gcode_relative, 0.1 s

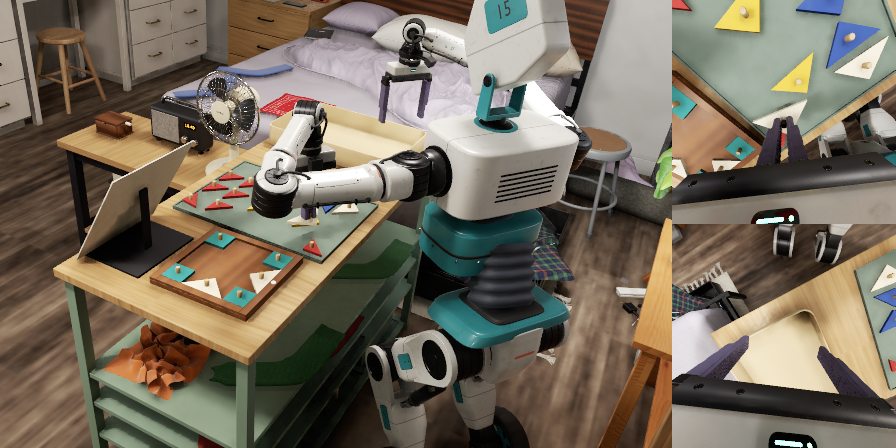R 544 -70 961, 0 0 -100, 0 100 0, 128. L 271 366 857, -12 -2 -99, 5 -100 1, 10. Base. Camera -965 1003 1687, 74 -43 -52, -46 -89 8

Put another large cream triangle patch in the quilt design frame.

T2 G91 G1 X-3.0 Y24.2 Z0.0 A-0.1 B0.0 C-9.2 S0.3
